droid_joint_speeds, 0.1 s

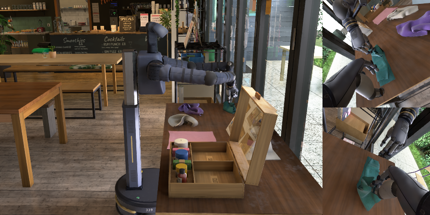R joints 84 14 -95 69 93 -50 -11, 608 44 78, -3 -7 -100, 43 90 -7, 0, tips 14 38 125, 25 47 125, 6 51 125, -10 43 56, -22 42 51. L joints 72 28 -58 47 99 -89 -81, 640 214 98, 0 0 -100, 8 100 0, 50, tips 15 -14 125, 24 -79 125, 6 -80 126, -10 -40 66, -21 -39 60. Torso joints 681. Base. Camera 45 -2206 743, 3 95 -30, 100 -3 -2

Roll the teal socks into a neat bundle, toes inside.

[-0.05, -0.27, 0.10, -0.47, 0.23, -0.30, -0.58, 1.00, 0.000, 0.000, 0.000, 0.000, 0.000, 0.000, 0.000, 0.000, 0.000, 0.000, 0.000, 0.000, 0.000, 0.000, 0.000, 0.00, 0.00, 0.00, 0.00, 0.00, 0.00, 0.00, 0.48, 0.000, 0.000, 0.000, 0.000, 0.000, 0.000, 0.000, 0.000, 0.000, 0.000, 0.000, 0.000, 0.000, 0.000, 0.000, 0.000, 0.000, 0.000, 0.00]
